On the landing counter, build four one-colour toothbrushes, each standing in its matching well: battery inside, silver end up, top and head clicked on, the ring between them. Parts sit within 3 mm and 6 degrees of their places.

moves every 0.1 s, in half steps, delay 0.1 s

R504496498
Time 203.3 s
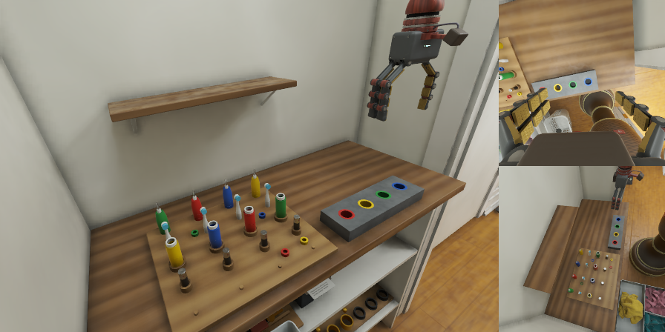C529 R588549395500600501594500534132e646420329

B502503503
B508510512
R499498499 B516521525
B523532538
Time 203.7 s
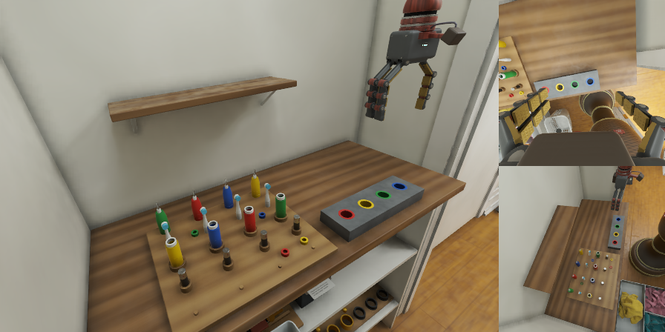C529 R581548393499600501593501537132e639420330

B528541547
B532547554
B535550558
B535551559
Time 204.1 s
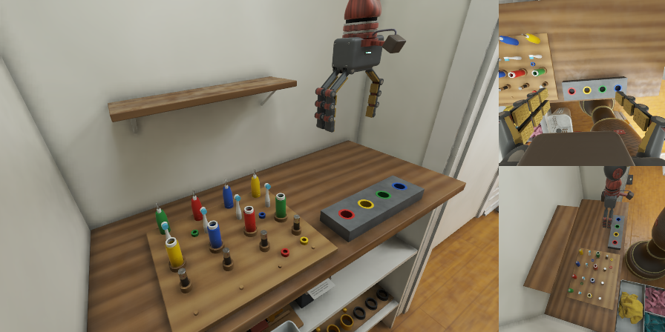C529 R543549382500600500587500550132e612420328

B533549557
B530543551
B525535542
B519526530
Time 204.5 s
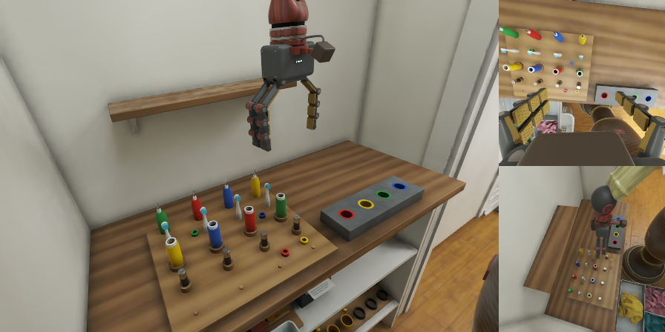C529 R509549365500600501578499562132e586420322

B511515517
hold
hold
hold
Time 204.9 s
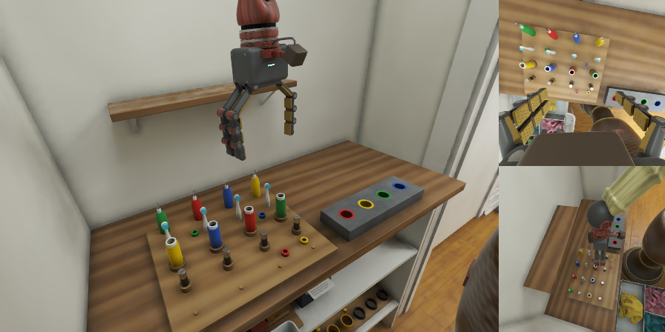C529 R504548362499600500577500564132e581420320

hold
hold
hold
hold
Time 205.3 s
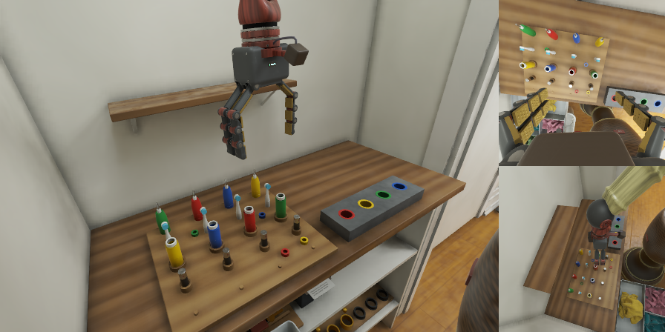C529 R502549361500600500577500564132e580420320

hold
R504496500
R502504499e489514505
R502518499e491528504
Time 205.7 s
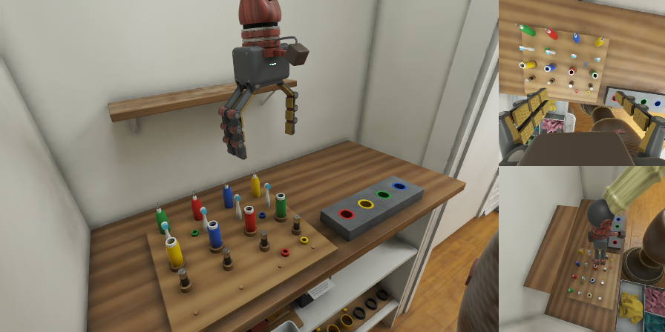C529 R503550362500600500577500564132e580421320

R504536498e491542504
R504548500e489550505
R503552501e487552506
R503548501e489552505
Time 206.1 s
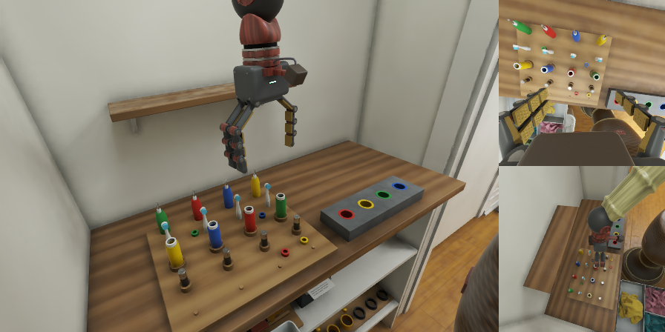C529 R503559362500600500577500564132e579429321

R504540498e493550504
R504540498e495548503
R504540498e493548504
R503538501e493548504
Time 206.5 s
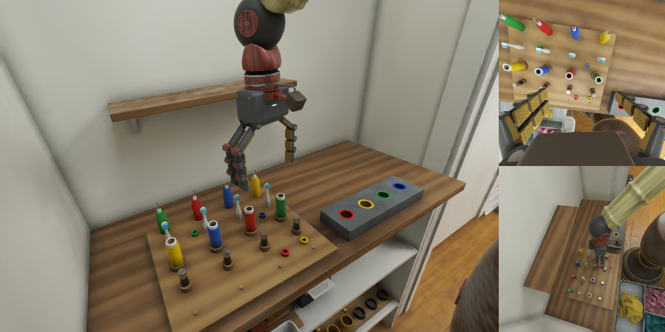C529 R503569361500600500577500564132e579438321

R503538501e493548504
R503538501e493548504
R504538498e493548504
R504530498e496544502
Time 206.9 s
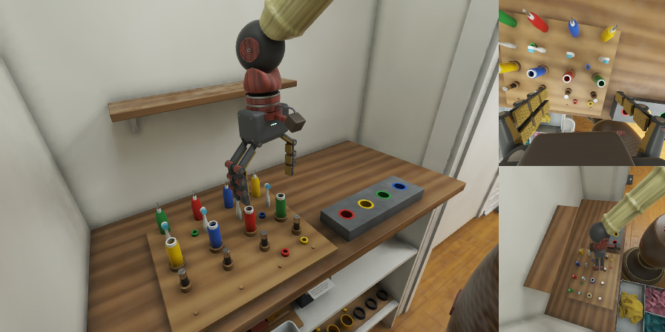C529 R503576362500600500577500564132e579447321

R504516498e498532501
hold
hold
hold
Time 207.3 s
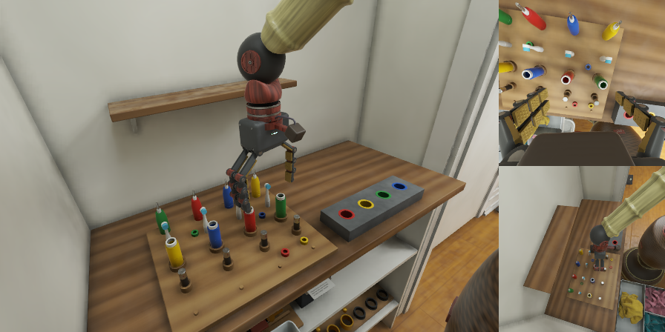C529 R503579361500600500577500564132e580450320

hold
hold
R492486497500500500460
R478476491500502500460
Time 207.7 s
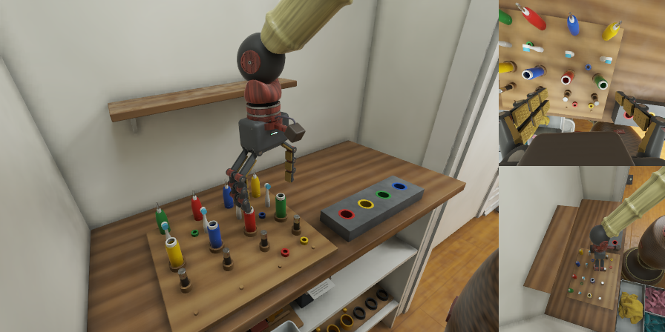C529 R502577361500600500577500564132e580450320

R449476478500508500460
R424488468500514500500
R407498461500520500460
R404500463500522500460
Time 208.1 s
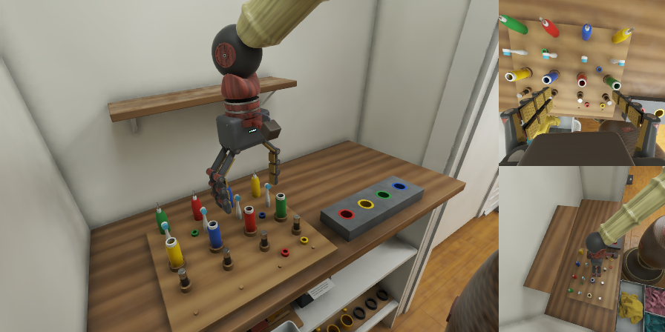C529 R488576356500600501582499557114e572454319

R416502465498518501460
R433506473499512503460
R459512480499506503460
R480514490499502503460
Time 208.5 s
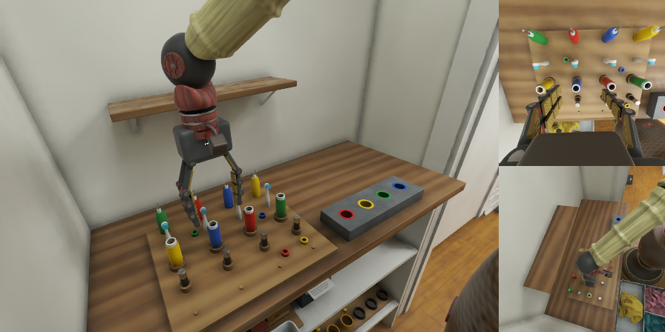C529 R473578350501600500587499549077e562460318

R496510495499500503466
hold
hold
hold
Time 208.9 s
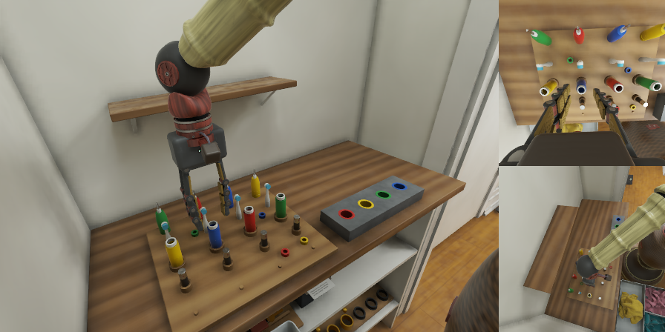C529 R472579349500600500587500549043e561461318

R503498501500500500500
R503508501
R504526498
R504540498
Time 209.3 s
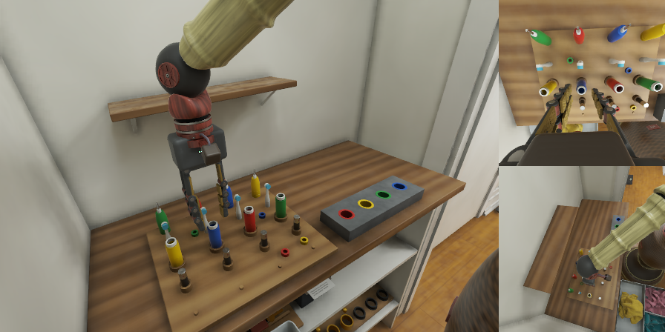C529 R472582349500600500587500549043e560462319

R504546498
R502540499
R504530498
R504516498
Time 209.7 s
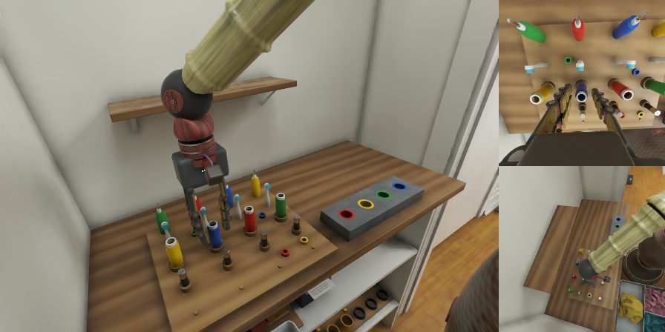C529 R472591349500600500587500549043e557465320

R504506500
hold
hold
R502496499500500500460
R502496499500500500460
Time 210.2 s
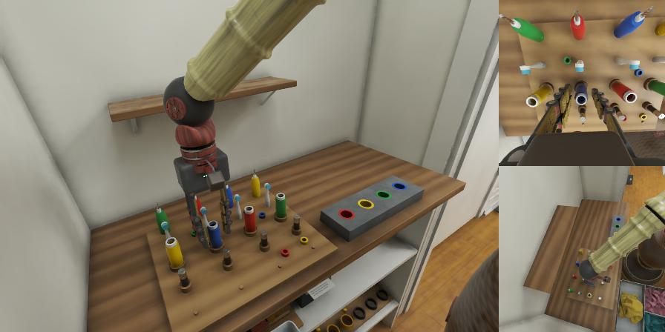C529 R472592349500600500587500549043e556466320

R502496499500500500460
hold
R504496500500500500462
hold
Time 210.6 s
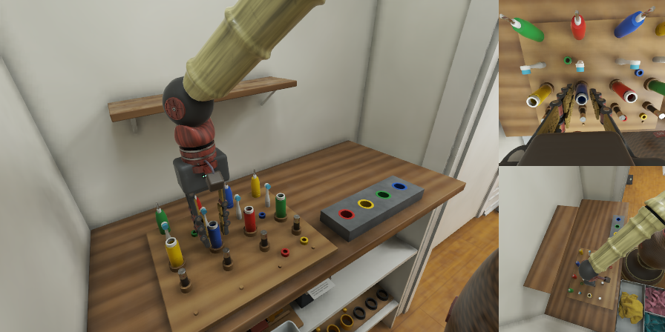C529 R472592349500600500587500549025e556466320

hold
hold
hold
hold
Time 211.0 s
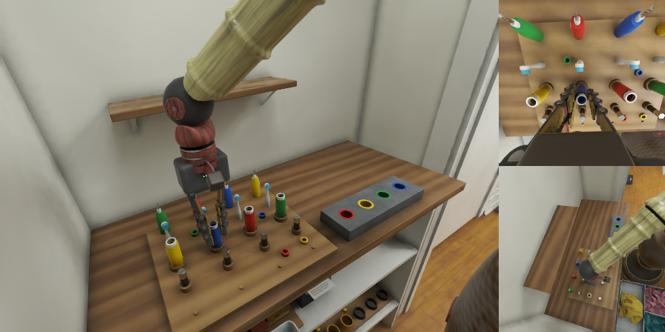C529 R472592349500600500587500549024e556466320

hold
hold
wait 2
R504492498
hold
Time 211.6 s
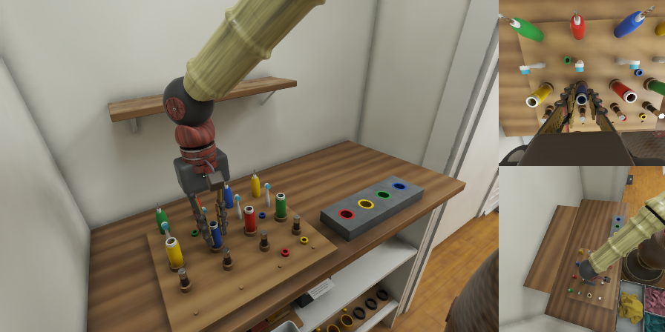C529 R472592349500600500587500549023e556466320

hold
R504496500
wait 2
R504474500
R506450499
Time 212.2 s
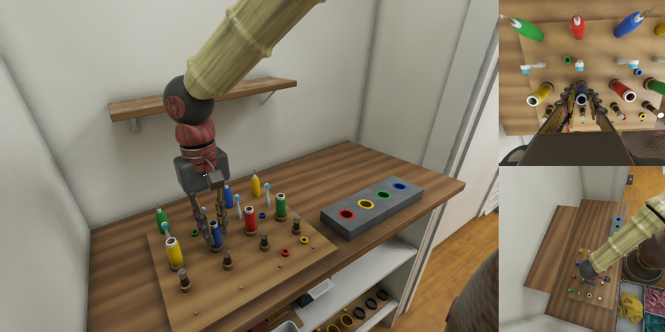C529 R473591349500600500587500549023e557465319

R513432500
R521432501
R537438502
R551444504
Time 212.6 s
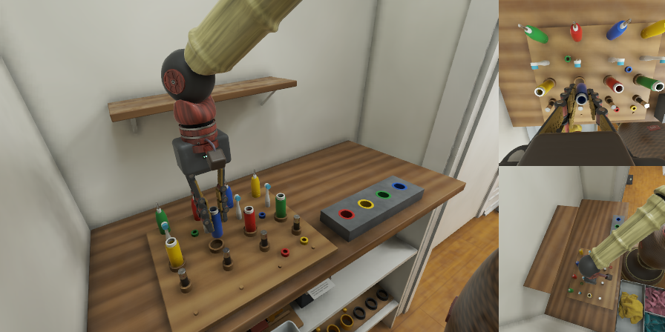C529 R476578349500600500587500549023e564458318

R572456505
R584468508
R597482511
R605490513
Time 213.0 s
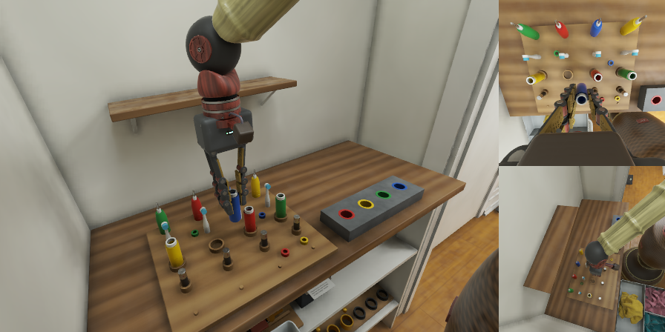C529 R490572350500600500587501549023e577450316

R611498517
R616502519
R617504525
R617504530
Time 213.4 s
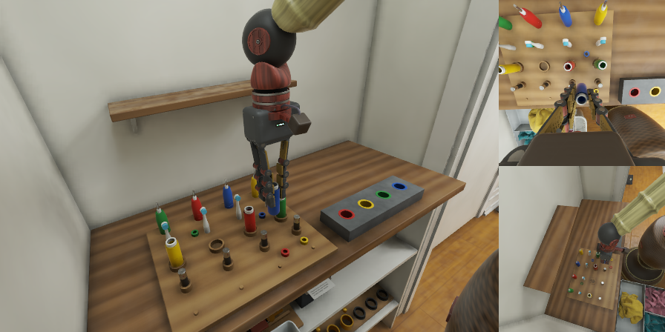C529 R515572355499600500587501549023e592444314

R616504532
R614504533
R613504536
R613504536
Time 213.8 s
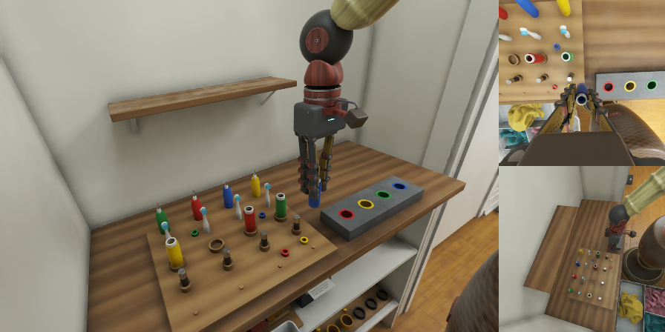C529 R535574361499600499587501549023e605441312

R612504538
R613504540
R611504544
R611504544
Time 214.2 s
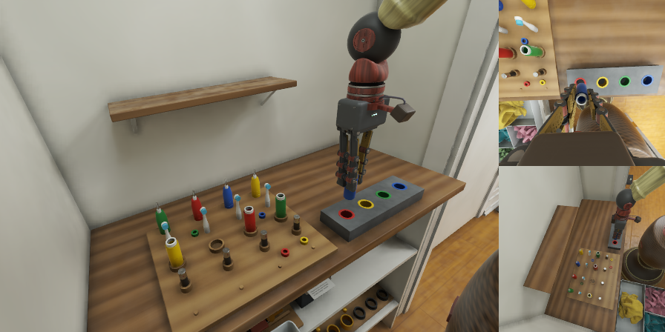C529 R557575368499600499587501549023e614439310

R609506549
R607506555
R604504558
R599504561
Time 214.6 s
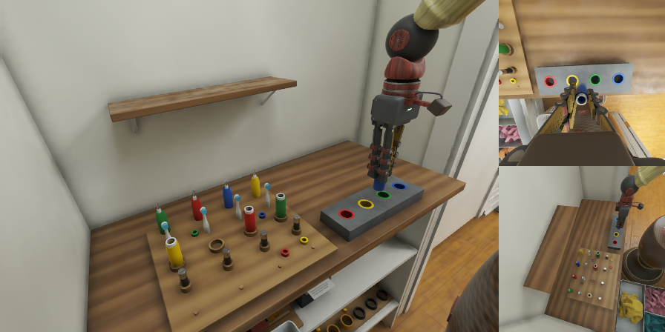C529 R581577380499600499587501549023e619439311

R587506555
R572512547
R547516533
R525520519
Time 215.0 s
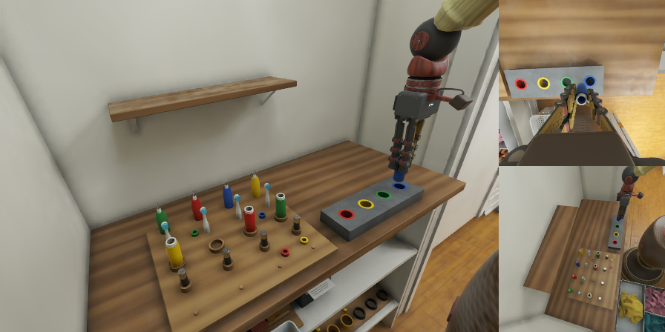C529 R595579389500600499587500549023e620440316

R510512506502500499500
R503504501
hold
hold
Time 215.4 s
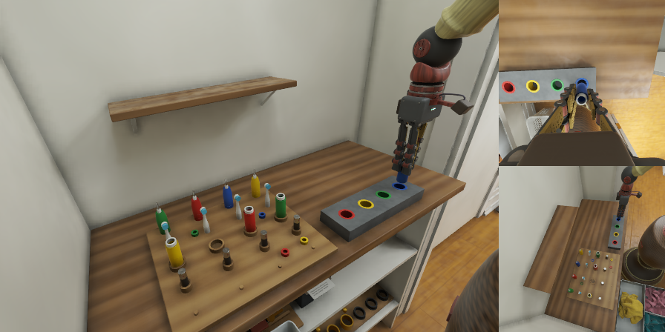C529 R597582390500600500587500549023e620441317

hold
hold
R500498500
hold
hold
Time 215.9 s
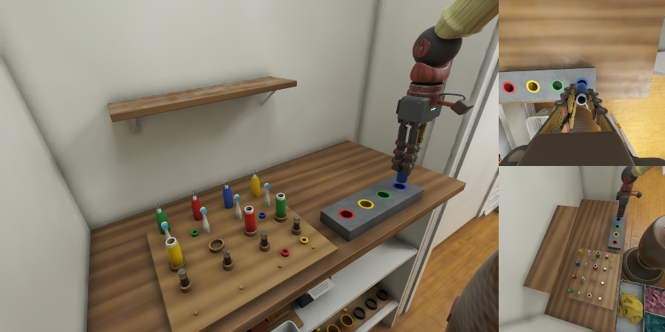C529 R596582391500600500587500549023e620441318

hold
R502506499
R504514500
R504520498
R502522499
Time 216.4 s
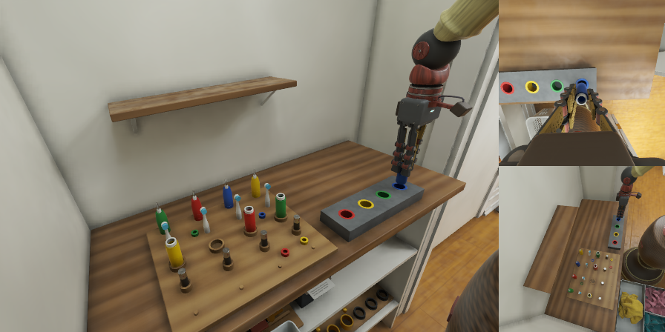C529 R597585391500600500587500549023e619442320

R501524497
R501524497
R503524496
R503522496
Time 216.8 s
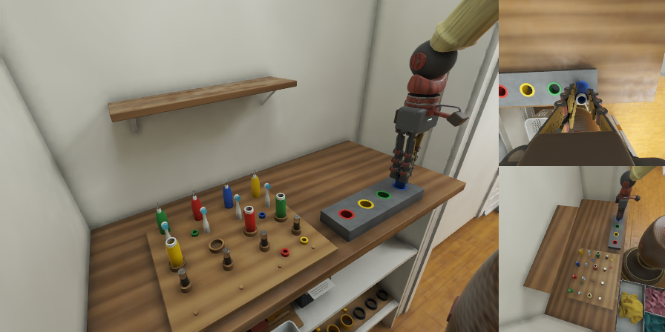C529 R597589391500600500587500549023e618443323

R501514497
hold
hold
hold
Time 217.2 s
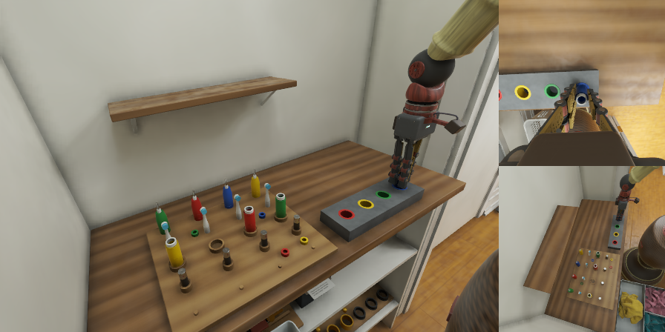C529 R597592391500600500587500549023e617444325

R503496496500500500520
hold
hold
R501496497
hold
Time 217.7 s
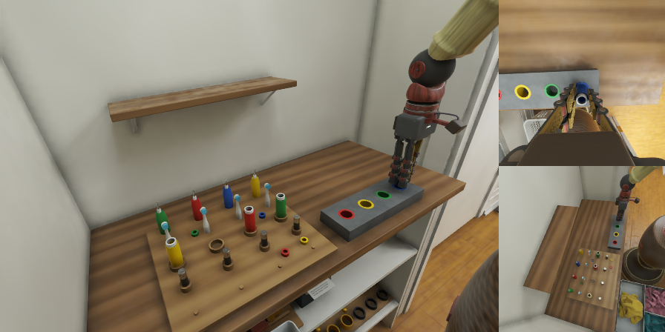C529 R597592390500600500587500549031e618444325

hold
hold
hold
hold
hold
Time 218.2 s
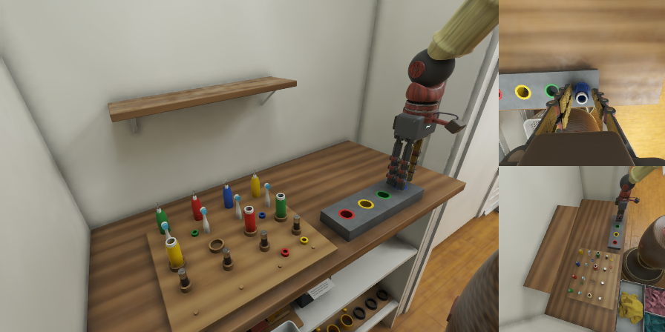C529 R597592391500600500587500549043e617444325

hold
R502470499
R502444499
R497426499
R493430495
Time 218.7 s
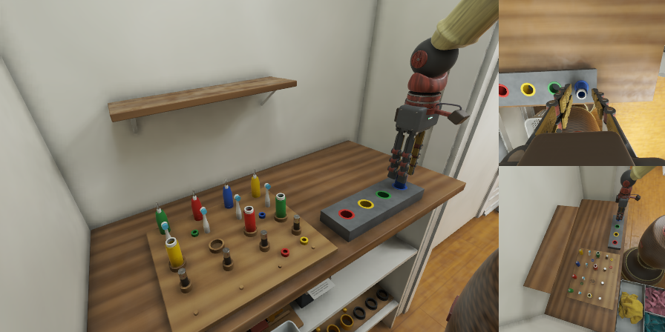C529 R597583391500600501587500549043e619441319

R482434495
R471442494
R455452491
R444462485
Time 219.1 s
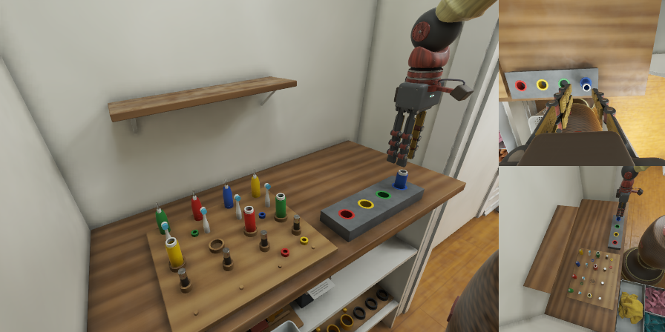C529 R591572389500600501587499549043e620439312

R433474482
R423482480
R413494478
R404502476
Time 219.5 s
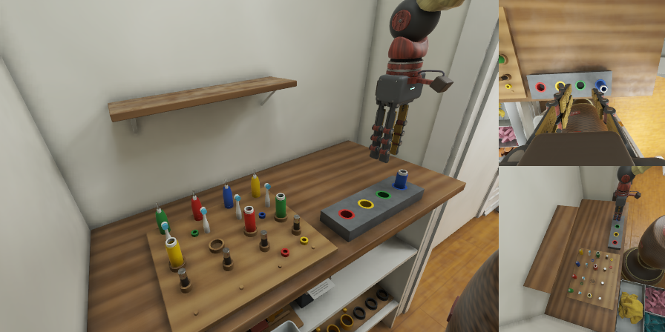C529 R575568386501600501587499549043e617439311

R394510474
R388512472499498503500
R388512472
R388510472
